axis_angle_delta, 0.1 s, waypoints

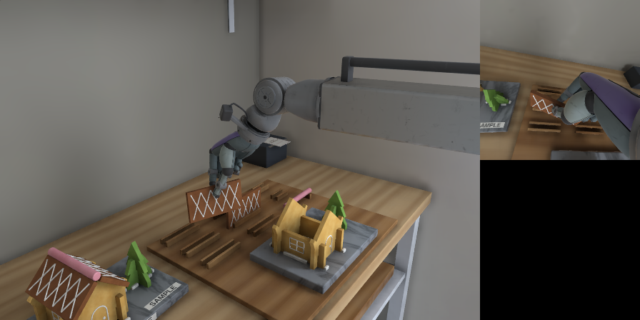R 865 92 152, -2 41 -91, 93 -33 -16, 0, tips 16 41 123, 16 59 122, 7 35 77, -8 28 65, -17 31 57. Base. Camera 362 629 506, 59 -72 -37, -78 -63 -2

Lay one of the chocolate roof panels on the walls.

position: -3.9 -1.9 3.0; rotation: 0.21 0.42 -0.88 18.3; gripper: 0.0; thumb: 0.1 1.3 -0.5; index: 0.1 -0.8 -0.2; middle: 0.0 -0.1 -0.5; ring: 0.0 0.1 -0.2; little: 0.1 0.0 0.0
base: 0.0 0.0 0.0
